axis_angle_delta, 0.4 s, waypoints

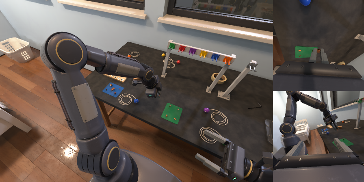R 297 -107 156, 11 99 -7, 98 -12 -14, 110. L 486 158 87, 34 -30 -89, 93 26 26, 12. Base. Camera 39 40 639, 56 33 -76, 51 -86 0

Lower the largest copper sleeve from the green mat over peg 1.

right position: 0.0 0.0 0.0; rotation: -0.29 -0.89 -0.34 0.1
left position: 2.1 15.3 1.3; rotation: 0.78 -0.50 -0.39 29.0; gripper: 0.0
base: 0.0 0.0 0.0
